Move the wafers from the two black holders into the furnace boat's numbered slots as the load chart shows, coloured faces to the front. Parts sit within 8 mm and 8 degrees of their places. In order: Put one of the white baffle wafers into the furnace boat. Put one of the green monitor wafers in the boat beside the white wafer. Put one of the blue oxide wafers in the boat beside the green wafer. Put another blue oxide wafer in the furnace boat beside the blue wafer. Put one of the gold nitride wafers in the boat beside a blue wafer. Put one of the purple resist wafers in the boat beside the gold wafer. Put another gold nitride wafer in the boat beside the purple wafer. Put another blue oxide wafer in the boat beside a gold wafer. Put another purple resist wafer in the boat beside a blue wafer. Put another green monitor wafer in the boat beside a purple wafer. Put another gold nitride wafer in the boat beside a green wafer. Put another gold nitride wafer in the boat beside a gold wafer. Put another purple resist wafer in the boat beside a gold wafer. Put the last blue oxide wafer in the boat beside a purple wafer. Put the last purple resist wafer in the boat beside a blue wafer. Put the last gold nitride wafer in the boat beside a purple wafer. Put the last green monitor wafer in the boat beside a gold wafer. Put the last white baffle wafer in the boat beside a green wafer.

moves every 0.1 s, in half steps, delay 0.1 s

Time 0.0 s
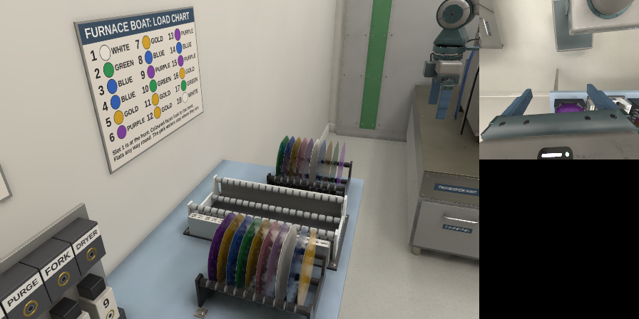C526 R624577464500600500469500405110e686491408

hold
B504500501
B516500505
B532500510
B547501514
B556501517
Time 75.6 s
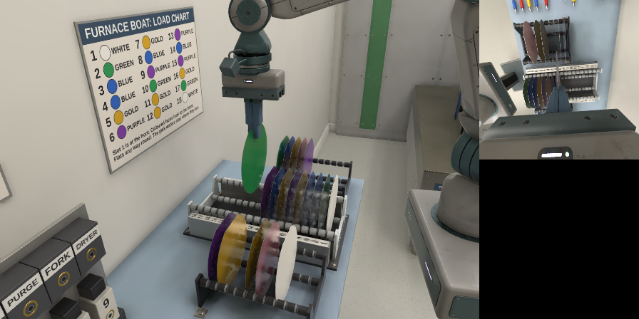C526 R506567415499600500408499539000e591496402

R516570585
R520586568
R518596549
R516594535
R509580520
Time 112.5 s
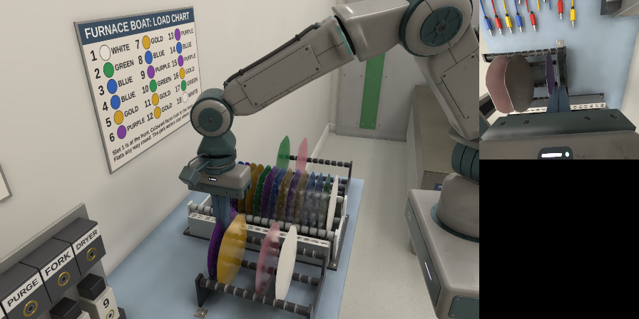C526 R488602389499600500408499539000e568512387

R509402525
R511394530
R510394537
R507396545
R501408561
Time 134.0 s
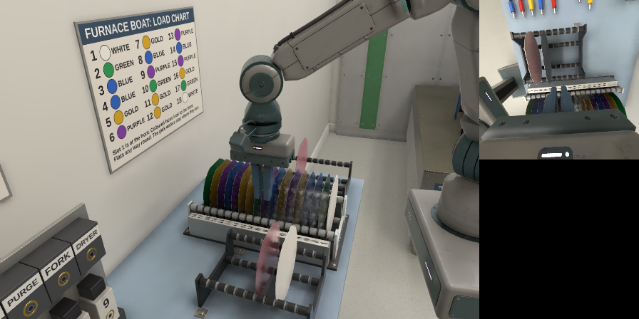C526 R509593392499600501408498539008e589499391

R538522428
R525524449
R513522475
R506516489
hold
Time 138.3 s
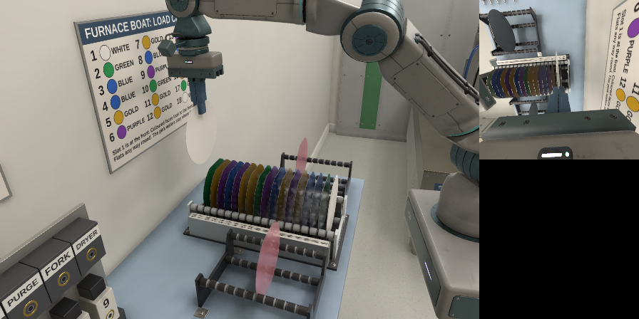C526 R475563439500600500408500539000e556520411

R505606546
R514610531
R513602525
R509586516
R507566510
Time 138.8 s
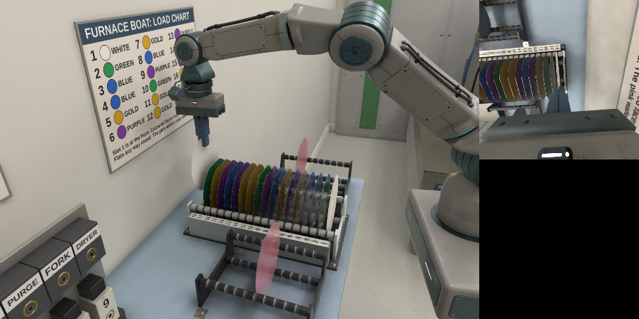C526 R475589451500600500408500539000e553523413

R503540503
R501520502
R500508500
R500502500
hold
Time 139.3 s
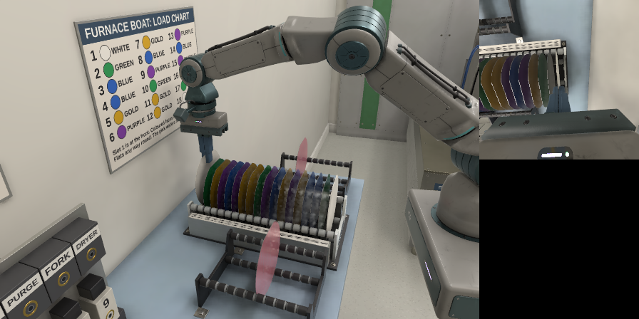C526 R475599452500600500408500539000e552525413

hold
hold
R500516500
R500532500
R502536499
R501524502
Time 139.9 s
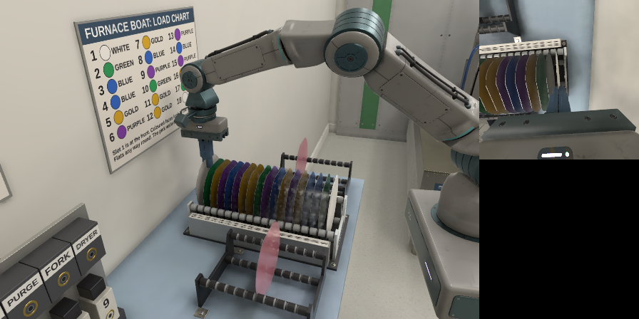C526 R475603452500600500408500539000e551525413

R503512501
hold
hold
hold
R500504500500500500510
R500504500500500500509
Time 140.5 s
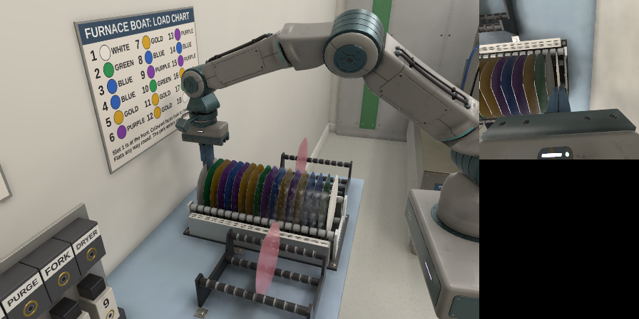C526 R475605452499600500408499539000e551526413

hold
R500498500
hold
hold
hold
R500472500
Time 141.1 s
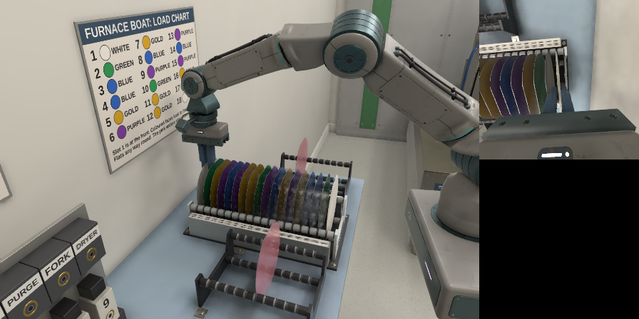C526 R475606452499600500408499539008e551526413

R500442500
R503410501e516480497
R512400503500500500540
R544410509499500498540
R576430518500500500540
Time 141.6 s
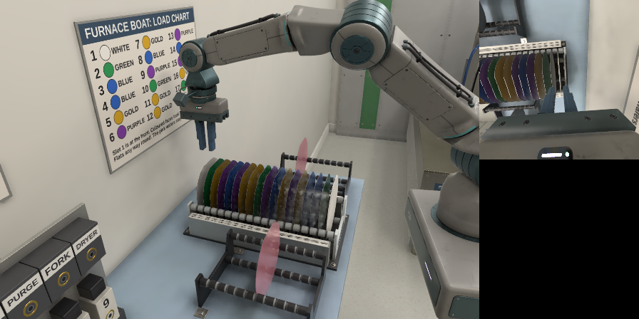C526 R477588452499600501408499539031e554522413

R600450523500500500540
R607464524500500500540
R610474525501500497526
R608480526
R601484525
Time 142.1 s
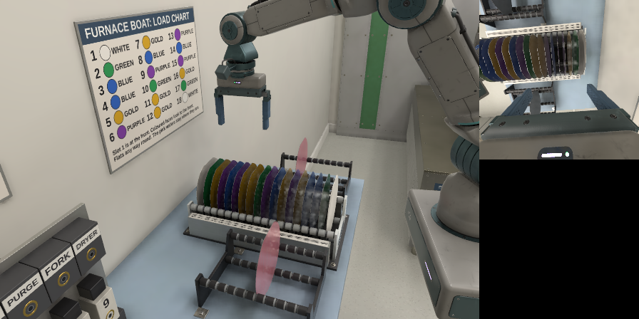C526 R503578458499600501408499539110e573505412

R588488520
R567492516500502500500
R544494511
R522498505
hold
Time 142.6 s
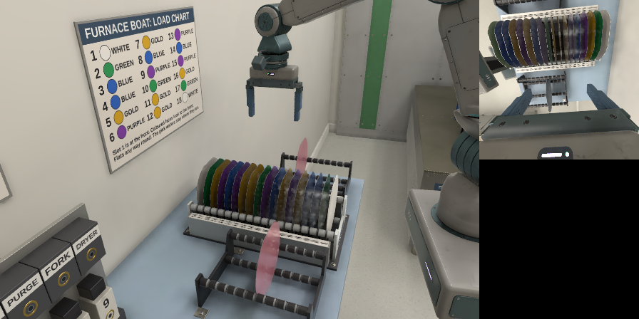C526 R520576462499600500408499539110e589497412

R500500500
hold
hold
hold
hold
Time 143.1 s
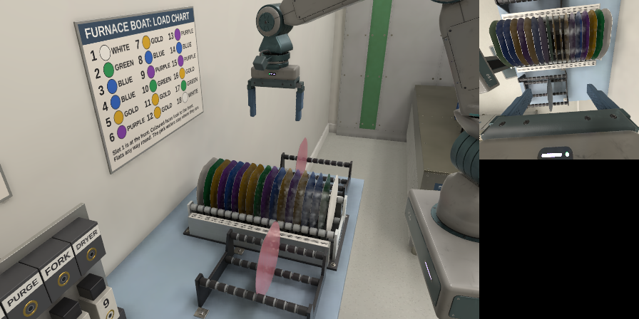C526 R521576462499600501408499539110e589496412

hold
hold
